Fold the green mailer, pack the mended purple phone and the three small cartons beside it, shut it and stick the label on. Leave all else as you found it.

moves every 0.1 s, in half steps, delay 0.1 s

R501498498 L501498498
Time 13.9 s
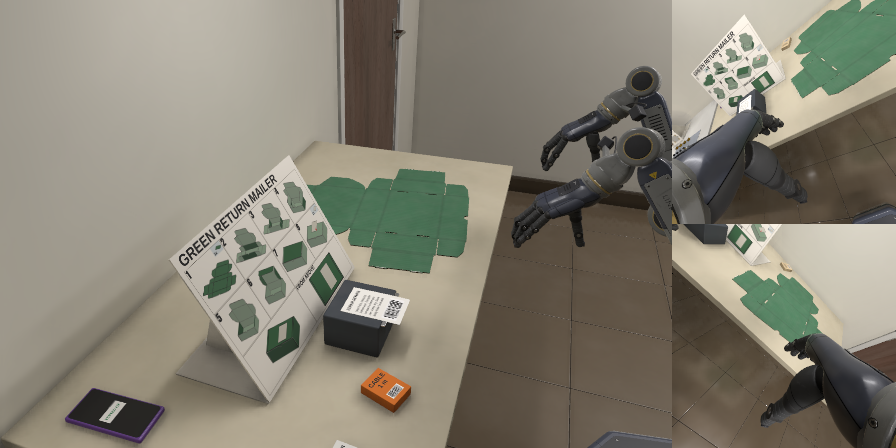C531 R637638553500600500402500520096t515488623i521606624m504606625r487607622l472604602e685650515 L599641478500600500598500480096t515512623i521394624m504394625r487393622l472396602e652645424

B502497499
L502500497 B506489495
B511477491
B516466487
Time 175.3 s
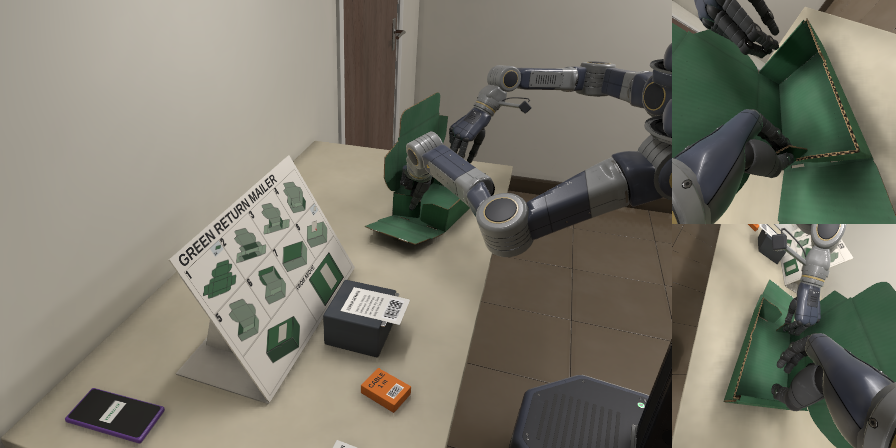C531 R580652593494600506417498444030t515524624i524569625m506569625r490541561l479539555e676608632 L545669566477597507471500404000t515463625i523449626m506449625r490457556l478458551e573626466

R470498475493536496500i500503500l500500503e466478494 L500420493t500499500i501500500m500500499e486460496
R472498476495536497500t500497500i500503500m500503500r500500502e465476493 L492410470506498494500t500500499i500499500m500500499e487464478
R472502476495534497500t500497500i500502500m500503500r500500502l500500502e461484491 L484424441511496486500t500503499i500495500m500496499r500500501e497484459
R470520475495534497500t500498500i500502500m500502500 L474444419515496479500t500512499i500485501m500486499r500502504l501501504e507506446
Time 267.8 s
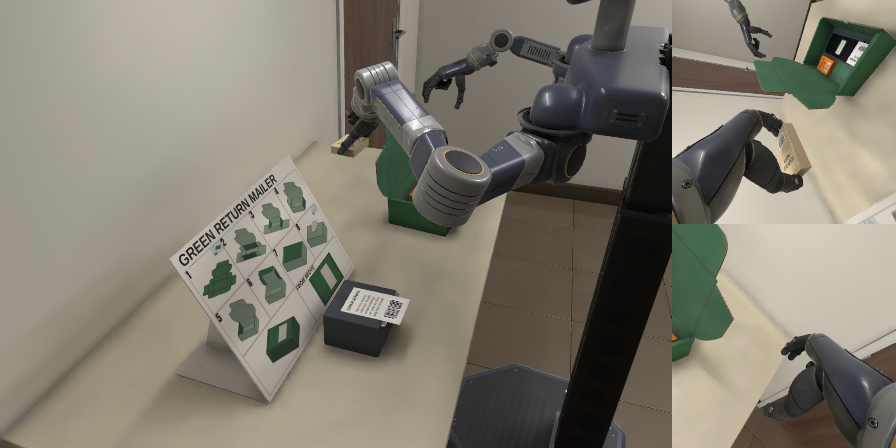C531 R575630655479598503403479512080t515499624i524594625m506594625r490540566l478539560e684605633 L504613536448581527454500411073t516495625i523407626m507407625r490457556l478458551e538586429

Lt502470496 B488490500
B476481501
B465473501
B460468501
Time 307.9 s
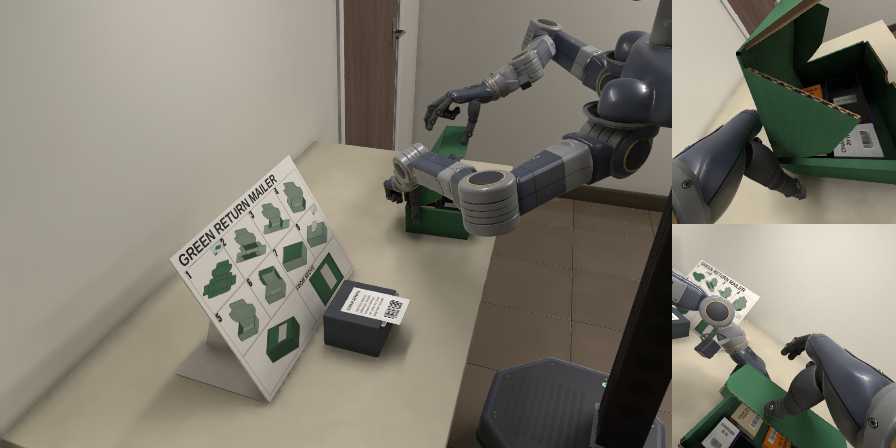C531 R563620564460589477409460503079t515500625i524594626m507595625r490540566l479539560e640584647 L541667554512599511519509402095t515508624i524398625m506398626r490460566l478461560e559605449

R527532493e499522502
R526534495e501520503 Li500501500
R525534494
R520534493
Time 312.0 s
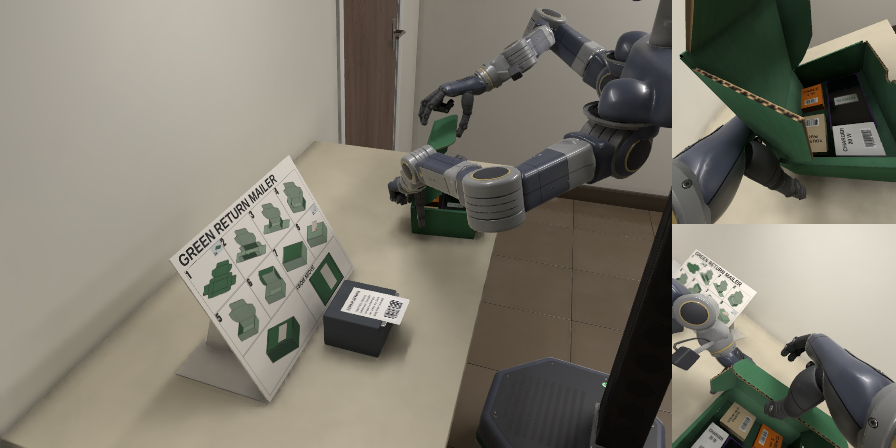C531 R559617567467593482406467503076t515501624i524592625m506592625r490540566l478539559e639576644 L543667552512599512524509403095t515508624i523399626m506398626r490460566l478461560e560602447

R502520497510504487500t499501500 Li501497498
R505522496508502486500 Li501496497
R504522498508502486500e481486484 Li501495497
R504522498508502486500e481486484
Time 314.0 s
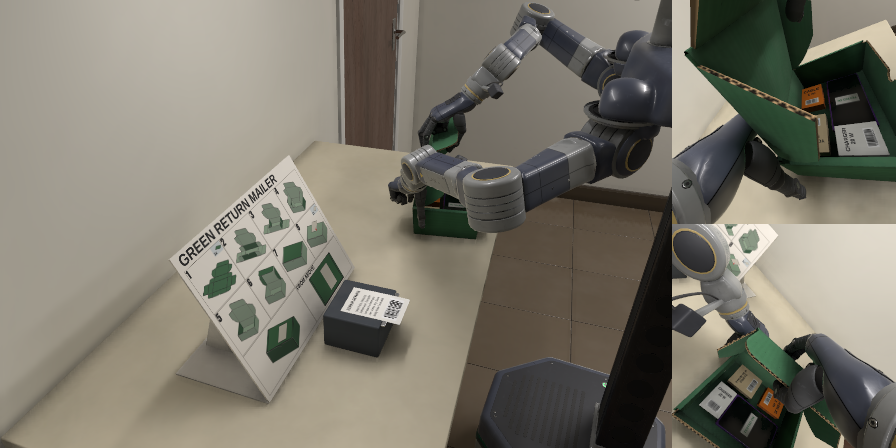C531 R561631566496600497400496504037t517532620i523585625m506583625r490543560l479539555e628572636 L544667552512599512523509403095t515508624i524398626m506398626r490460566l478461560e560602447

R506504501t501500499i500501500m500501500 L480482483
R506496501i500499500m500499500r500500501l500500501 L461464468
R507466500t500500499i500500499m500499500e501508503 L464448462
R507432500t499495501i500503500m500503500r500500501e502506504 L477436465
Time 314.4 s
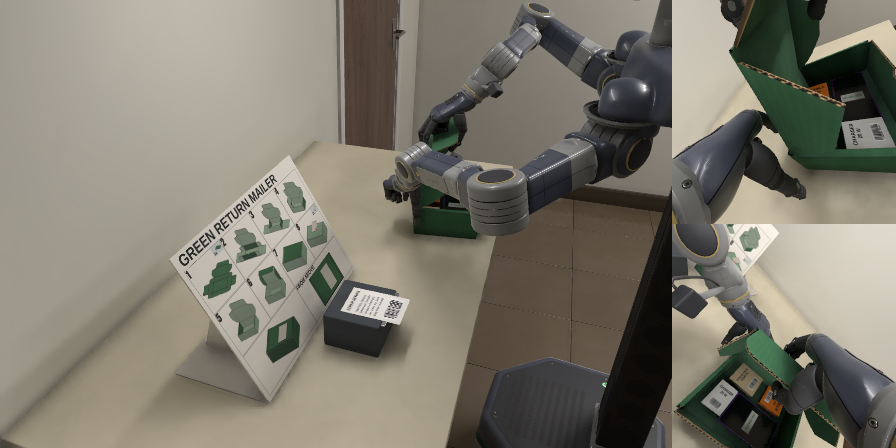C531 R562630566499600497400499504043t518529620i524589625m506586625r490542561l479540556e628571636 L539663548512599512524509403095t515508624i524398626m506398626r490460566l478461560e562602444

R508418507498496499500t498475505i500513500m500512500r500499503l500500501e506512510 L486428468
R507422520498492499500t498481504i500506501m500502500l500500502e513514517 L490426471500498500500t500497500i500502500m500503500
R499448544495482501500t498477503i500506500m500507500r500498503 L495426474501494498500i500503500
R493474566492472502500t499491501i500500499m500502500r500500502 L501426479502490497500t500495500i500503500m500504500e516458484
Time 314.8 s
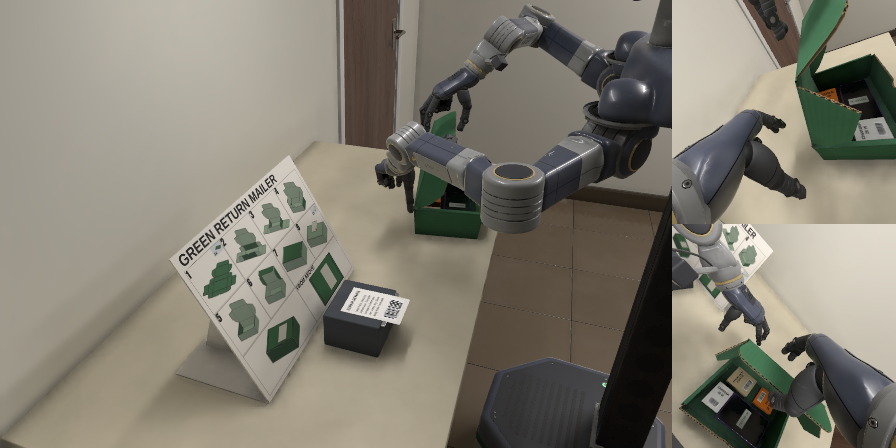C531 R563613569500600495400500499069t516510624i524597626m506591625r490541564l478540558e632575640 L534646540511599513525510404092t515506624i524400626m506400626r490460566l478461560e566595438

R492492577489468503500t499489500i500506499m500509500r500500502l500500501 L507424488502488497500t500495500i500503500m500504500
R492498579489466503500t500498500i500500499m500501500r500500501e546564539 L512422491505486496500t500495500i500507500m500508500
R492500577491466504500t500499500i500497500m500498500r500499501e536560529 L515420490505484496500t500495500i500509500m500505500
R491502574491466504500t500504500e525558517 L516428493505484496500t500495500i500509500m500505500
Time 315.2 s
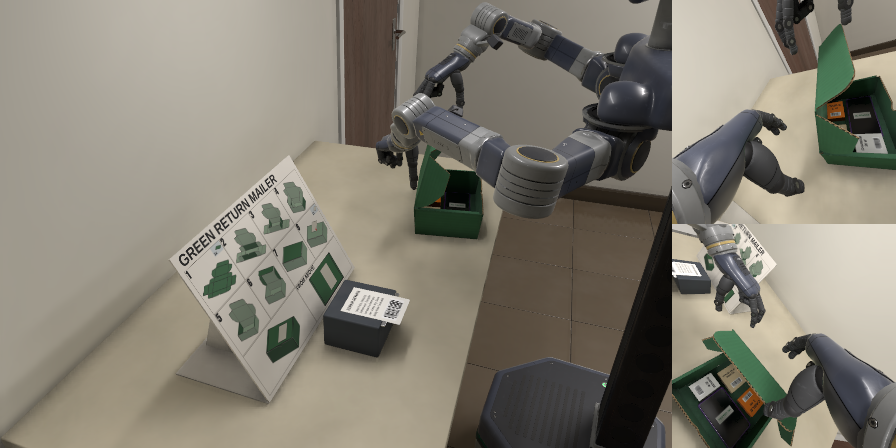C531 R560611586500599487403497475084t515499624i524599625m506597626r490541566l478540559e642589648 L535629537513598517535511407079t515500624i524407626m506406626r490460566l478461560e571584434

R491502574491466504500t500503500i500493501m500496500e515552509 L526450511505486496500t500495500i500503500m500505500e504488500
R492502577491466504500t500505501i500496501m500498500e506542501 L534472529504490498500t500495500i500503500m500505500e492500509
R490504575491466504500t501518500i500490501m500491499r500500498l501500498 L522490525i500500499m500501500e489500510
R490508571491468504500t500503500i500497500m500495500r499500500l501500500 L510496511t501483500i499508500m500507499r500500498l501499498
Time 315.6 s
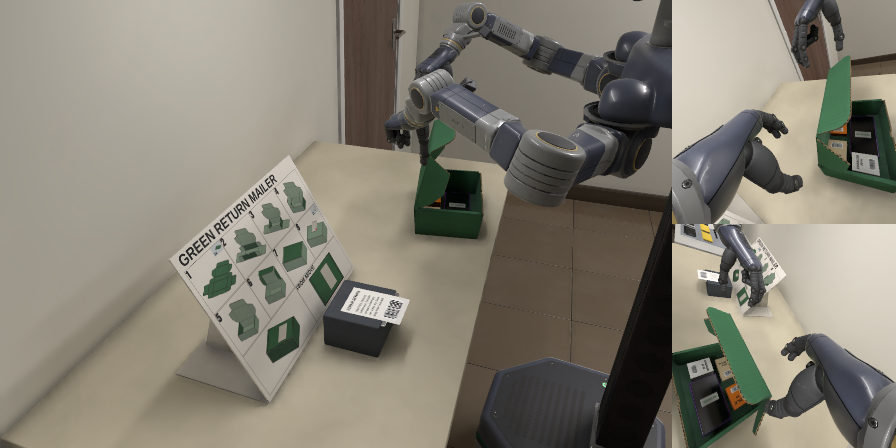C531 R558612602501598480413491452073t515504625i524592626m506592626r490540566l478540559e645599649 L541619541513597520543513411067t515494624i524413626m506412626r490460566l478461560e572581434

R493528547493474503500t500500499m500496500 Lt500495500i500501500m500503500r500500501l501499500
R497548521497482501500i500499499r500500501 L502500497t500503500i500499500m500501500r500500501
R500534507500492500500t500503500i500500499m500498500 Ll500500501
R502512501t500499500i500499500m500499500 Lt500505500m500498500
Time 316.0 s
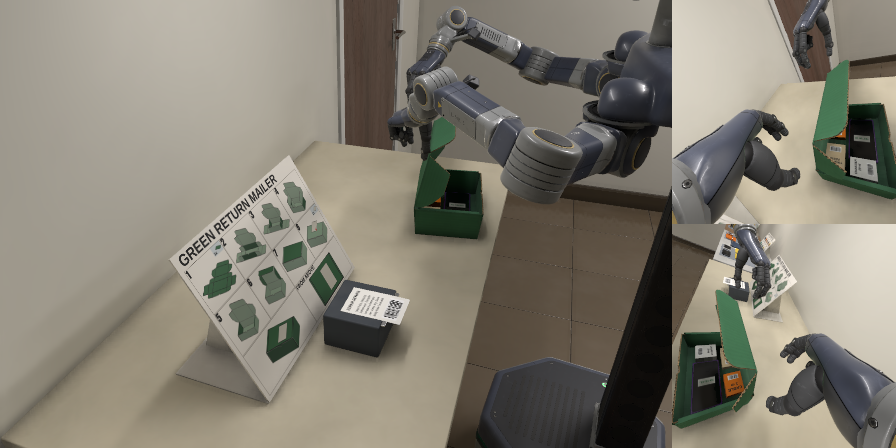C531 R556619611504597475423487438065t515508624i524588625m506587625r490540566l479540559e643605648 L541619541513597521543513411060t515490625i524414626m506415625r490460566l479461560e572581434

R503500499i500499500
hold
R501502498 L504502500500498500500
R503520490502498501500 L512520507501494498500
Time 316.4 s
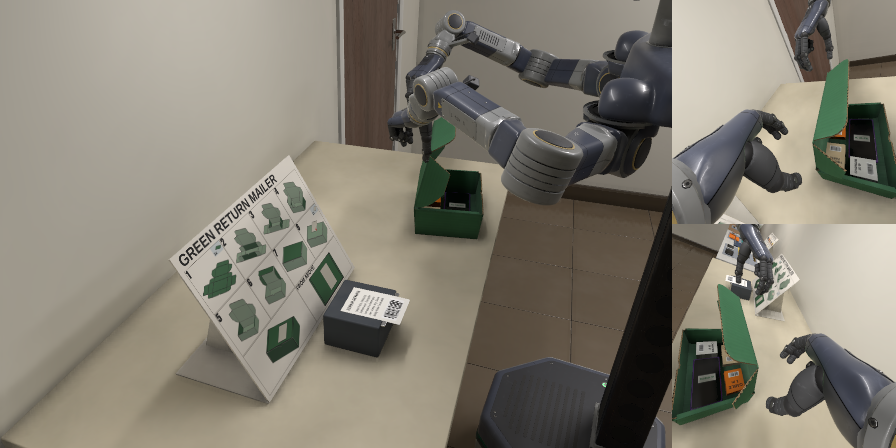C531 R556619611504597476423487438064t515507625i523587625m506586625r490540566l479539559e643605648 L541620541513597521544513411064t515492625i524413625m506413625r490460566l479461560e572581434

R505540480502494501500 L518540513502490497500
R504550477e502526497 L519550518502490497500
R504550477499496502500e507528497 L518550520504492498500
R504548477 L517550522
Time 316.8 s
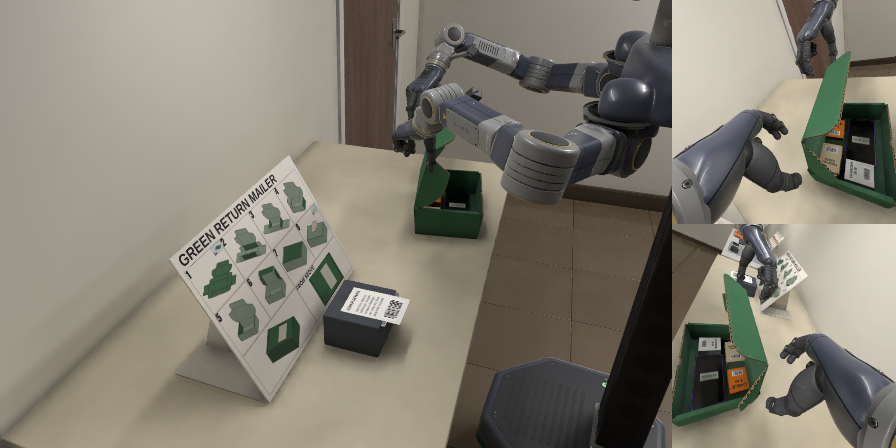C531 R557630606504597476425487435064t515507625i523587625m506586625r490540566l479539559e644611648 L544630545514596523550513414064t515492625i524413625m506413625r490460566l479461560e571582435

R503546476500502500500i500499500 L516548521500496500500
R506530482497512498500t500505500i500497500m500497500r500500499 L514530515502486497500t500495500i500502500m500502500r500500499l500500499
R511510490490522497500t500503500m500498500r499500500 L516510507509476493500t500497500i500503500m500503500r500500499l501500500e501502498
R514500492489526496500t500504500m500498500r500500499 L517500503511472493500i500501500m500501500
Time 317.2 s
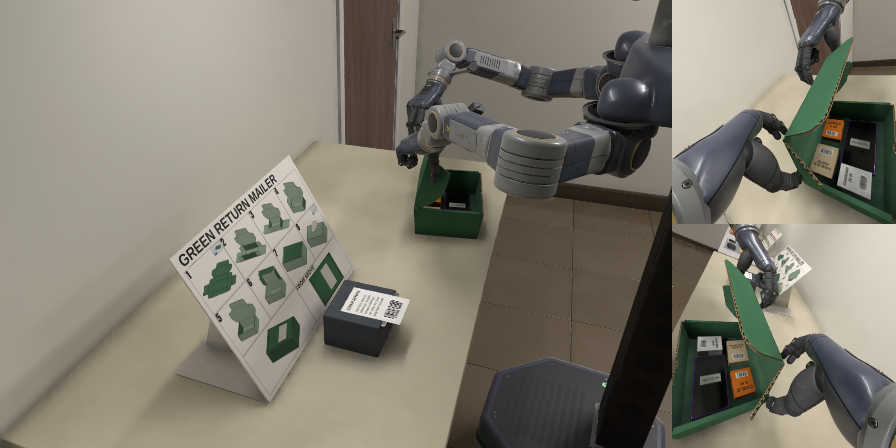C531 R557636603503597474421487440061t515509625i523585625m506585625r490540566l479539559e646616647 L547637548514596526557514419061t515490625i524414625m506414625r490460566l479461559e569582437

R514500492489528496500t500505500i500496500m500497500r500500498l500500498 L515500502510470494500t500495500i500503500m500503500r500500498l500500498
R511500490488528497500t501507500m500496499r500500497e529510506 L514502504510470494500t501493500i500504500m500504500r500500497
R511502490487528499500t502506500r500500497l500500497 L516504505512474495500t502494500i500503500m500503500r500500497l500500497
R510502487487528499500t504507500i500497500m500497500r500500497 L525508501514488508500t502493500i500504500m500504500r500500497l501500498
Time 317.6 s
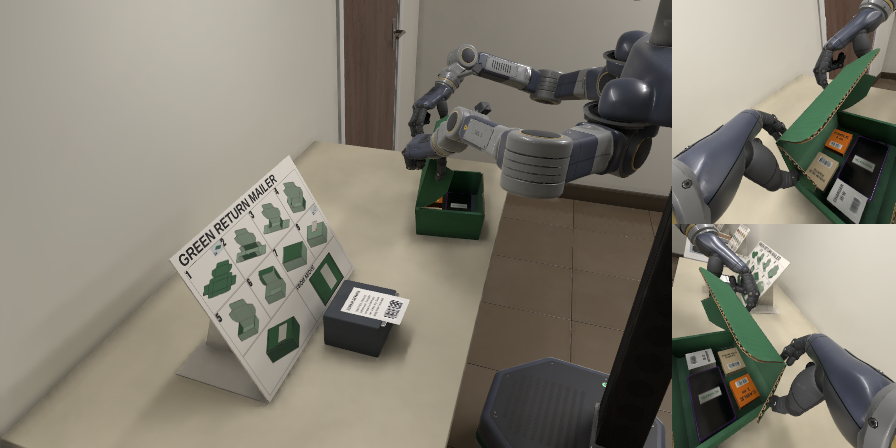C531 R559636601499594465410484459055t511511624i523581625m506581625r490540563l479540557e652619648 L550637550512592537573517434053t513486624i524418625m506418625r490460563l479461557e570581436

R511504486490524501500t504506500r500500497l501501498 L536514494514504523500t502494499i500504499m500504499r500500497l501499498
R525510485492508514500t504507500i500497500m500497500r500500497l501501498 L543518491517510531500t502494499m500504499r500500497l500499498
R539516486495494527500t504507500i500497500m500496500r500501498l500501498 L541520490518508532500t502494500i500504500m500504500l500500498e549622464
R541518490497490533500t504507500i500496500r500501498l500500498 L538524490517508531500t502496500m500503500r500499498l500500498e565620469
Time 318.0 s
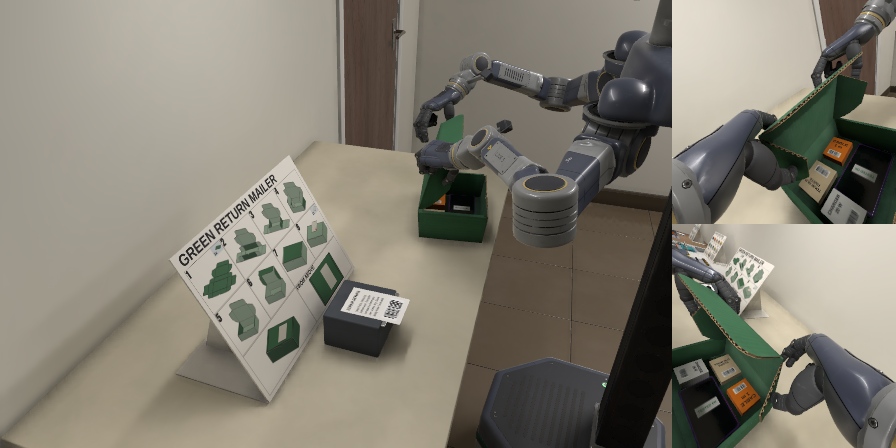C531 R563638599489591459407476471047t511516624i523578625m506578625r490540560l479541554e660625648 L556640549497588547568537436044t514481624i523421625m506423625r490460560l479460555e574598430

R540522491496490535500t504506500i500496500m500496500l500501498 L536528494515512530500t501498500i500504500e578610474
R539526493495490536500t504498500i501500500m500501500r500500504l500499503 L534530494512516530500t500500499i500502500m500499500r500500501l500499500e578580479
R536528494497488536500t504495500i500502500m500503500 L527532493509520528500t499501500i500501500l500500501e565544481
R532530493499484532500t504494500i500503500 L521534492499526525500t499502500i500500499m500497500
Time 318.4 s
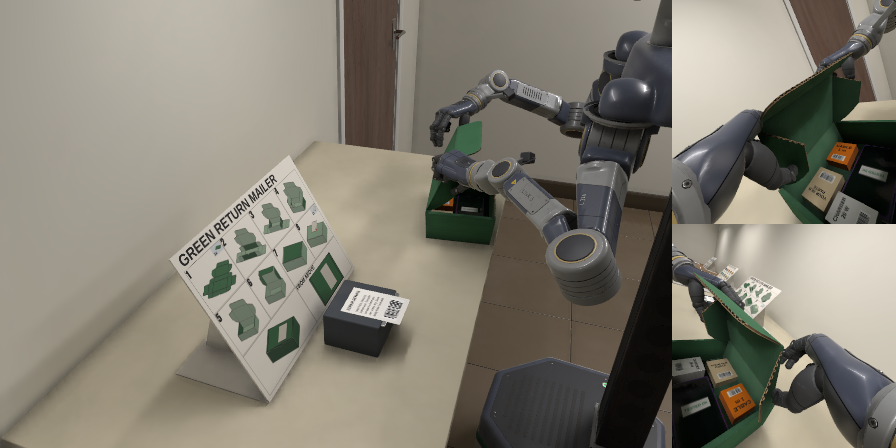C531 R571643597466583455422449465043t513519624i524576625m506576625r490540562l478540556e678646635 L564644547483578560548560436045t514482624i523419625m506424625r490460560l478459554e594620422

R525528496501480529500t504493501i500503500m500503500r500500502l500500502 L513538489492526521500
R519526500507476523500r500500502l500500502e510522476 L504538493494516515500
R515522502511474516500t504496501r500500502 L499536497i501506501
R509512501509484508500i500501500r500500502 Lt500498500i501509502
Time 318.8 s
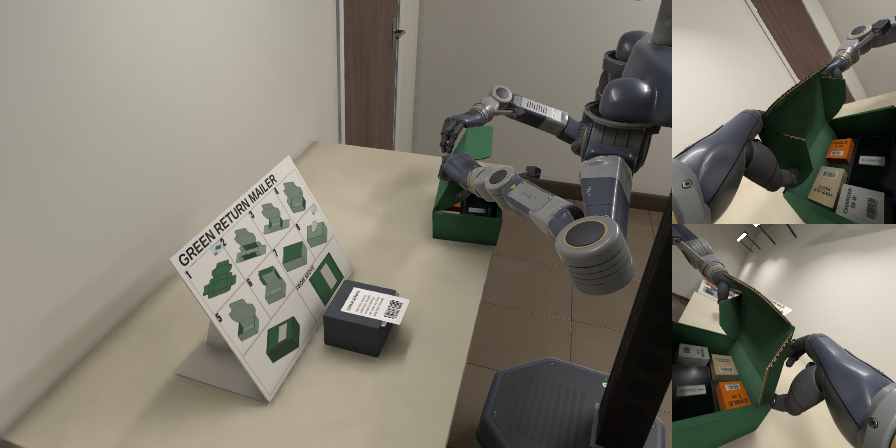C531 R576649597460578453439438450052t516512625i524579625m506579625r490540565l478540558e681652629 L566645546485579559534561428052t514484624i523412624m506422625r490460560l478460554e592611420

Rt502499500l501500501 Lt500497500i501511502
R503498499500498500500t500501500l501499501 Li501513501
Rt499506499i500497500m500498500r500500499l501500500 Lt502497500i501506501m500501500r500500506l501501505
R503500499500500500500t499508499i500496500m500497500r500500497l500500497 Lt502493500i500505501m500503500r500500503l501501503
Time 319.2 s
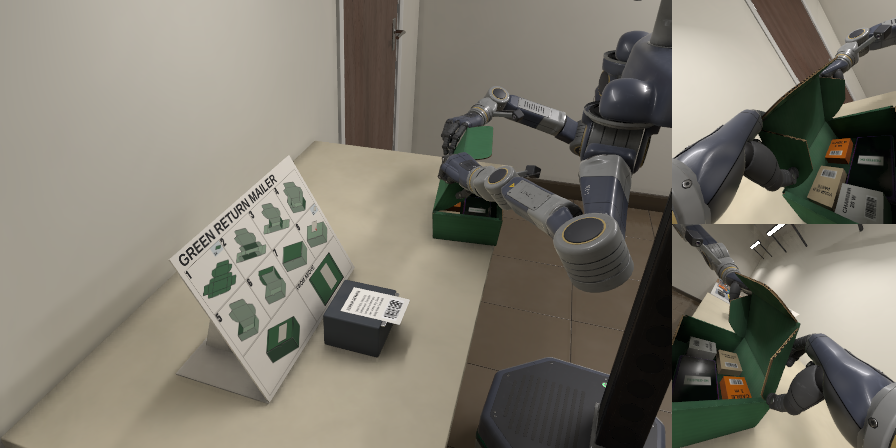C531 R576649597460578453441438447052t516512625i523580625m506579625r490540566l479539559e681652629 L566645546485579559535560428051t514484624i523414625m506422625r490460560l478460554e591611420

Rt499508499 Lr500499499l500499500
Ri500495500m500498500r500500497 Lr500500497l500500497
Rt500501500i500496500r500500497l500501498 L497534498r500500497l500500498
Rt500499500 Lt501497500i501506501m500499500r500499498l500499498
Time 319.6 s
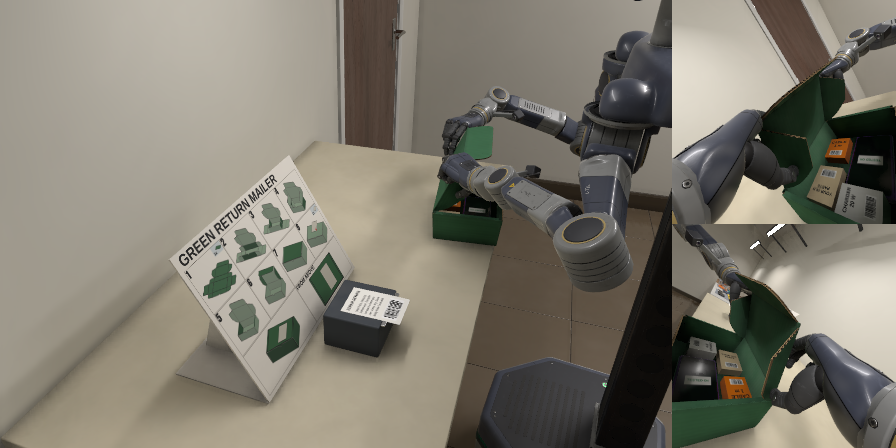C531 R576649597460578453441438447043t515520624i523580626m506576625r490540562l479540556e681652629 L566645546485579559535560428049t514481624i522411625m506425625r490460561l479460555e591610420

Rt500497501i500497500m500501500r500501499 L497530498500498507500t501499500l500499499
Rr500501501l500499501 L501514498500498504500t501500500i501505501m500498501r499499500l501500500
R501498498i501498500m500502500l500500501 L504498498502498501500t501498499i501507500m500499500r500500502l501501502
R499492497504500493500t501498500m500502500r500500502l500500502 L499492497507490497500t501493499i500507500m500502499r500500501l500500501
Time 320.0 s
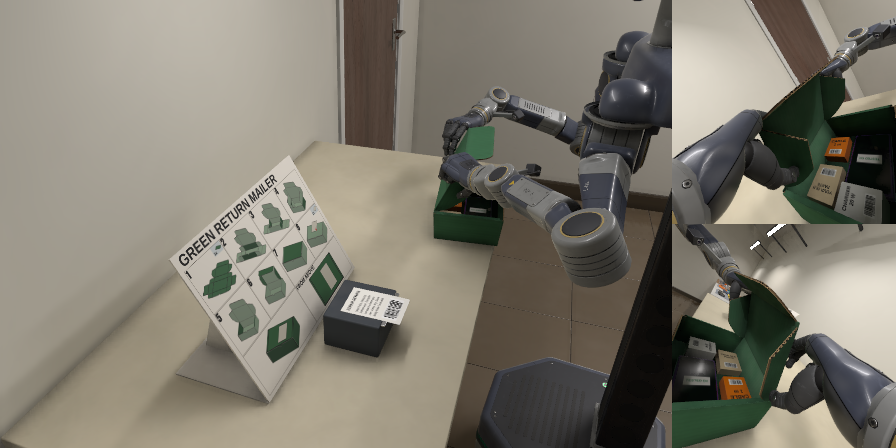C531 R576649597460579453441439447046t515517625i523578626m506577625r490541562l478540556e681652629 L567645546487581558536558427049t515483624i523414625m506423625r490459560l479460555e590608420

R498486496510500487500t501497500i500502500m500503500r500499503l501499502 L499492495511482493500t501487498i500506500m500504499r500500499l500499499
R499484495511500486500t500493500i500506500m500506501r500499503l501499503 L500494493512480488500t501486498i500503500m500504499r500500497l500500498
R500484493508500486500t500497500i500504500m500504500 L500496493510480487500t501487498i500505500m500505500l500499498
R498486492508498486500t501493500i500506500m500506500r500500502l500500502 L499498495510480487500t501493499i500504500r500499497l500499498
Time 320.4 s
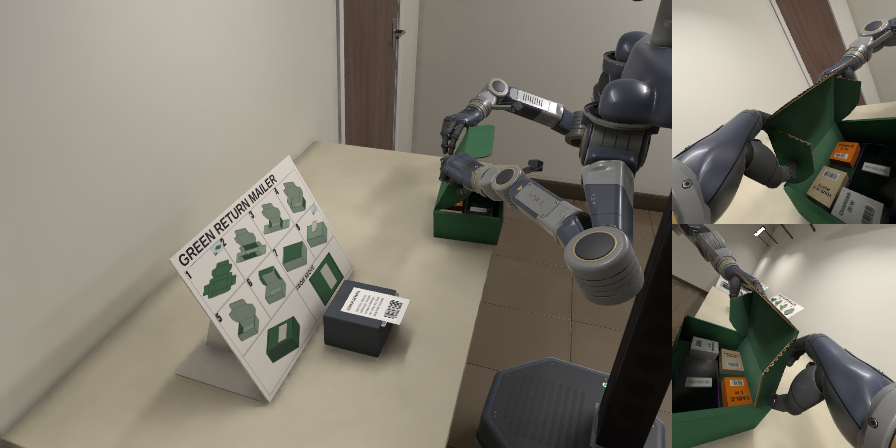C531 R576647596468585458436448444055t514511625i524582626m506581626r490540565l479539558e678647634 L566643545486578561549559436036t515474623i523420625m506427624r490459559l479460554e596616419

R497486493509500485500i500503500 L496498495508480486500t501499500i500504500r499499499
R498482496509506477500t502496500i500503500 L495494497502484485500t501499500i500503500m500502500l501500500
R495478497509510473500e468434542 L495492501495490485500t501498500r500500501
R495476497510512471500 L492492505492494486500t501500500i500502500m500500501r500500502l501501502
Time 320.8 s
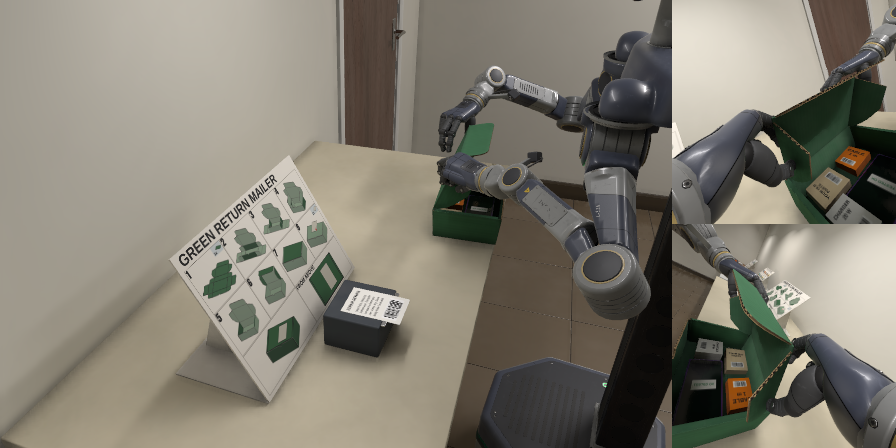C531 R575642596483592465426464443066t514505625i524586626m506586625r490540566l479539560e671634644 L565642544487578561564554445030t514473623i523425625m506431624r490458558l479459553e599624421

R494476499512512472500 L490494506492494486500t501504501m500497501r500500504l500502503
R491480499508508479500t502502500 L488494505490494485500t501507501m500495501r500501504l501503504
R490482501504504486500 L489492503490496485500t501506501i500501500l501502503
R489484503504504489500t501503499 L488492505489496487500t501504500m500498500r500500502l500501502
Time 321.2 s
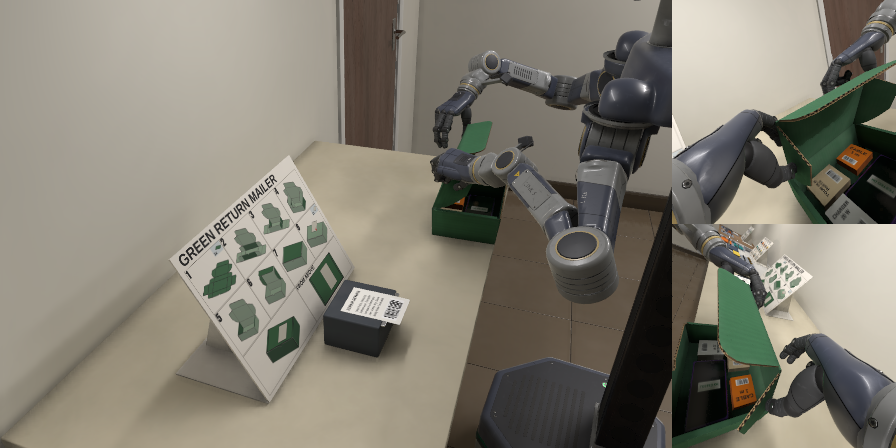C531 R573638596497596471418481446065t516506624i524586626m506586625r490540566l479539560e663622649 L562641545494583555572542444038t514480624i523426625m506427625r490459562l479462557e587615423

R489486503503504490500t500502500 L489492507489496487500t502502500r500500502l500500502
R487492502503504490500 L488494505492496486500r500500502
R487496502503504490500t499500500 L486494503492498486500r500500502
R487498502503504490500 L488494505491500488500t502498500r500500502l500499501
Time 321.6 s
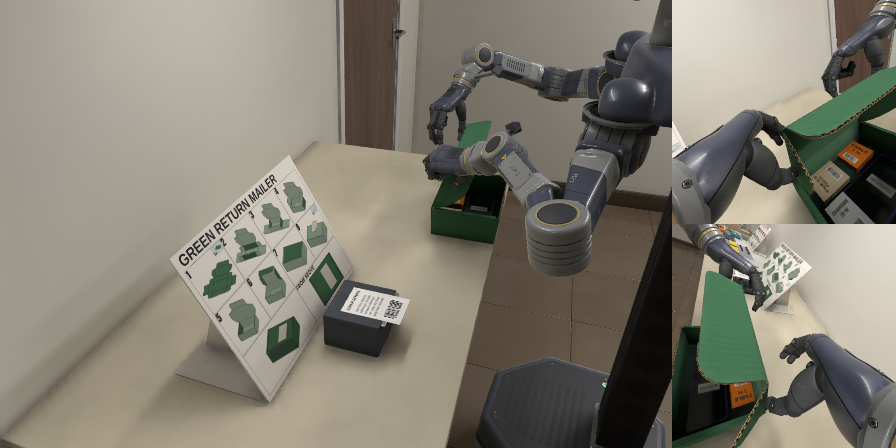C531 R570636596504596474415489448063t516508624i524586626m506586625r490540566l479539560e657616650 L559640546502587549577529443041t514482624i523426625m506426625r490459565l479462559e578604427

R486498503503502490500 L488494505493500489500t502498500r500501501e474446517
R492498502 L493496503495498492500t502497500r500501501
R499498502501502498500
Re502492501
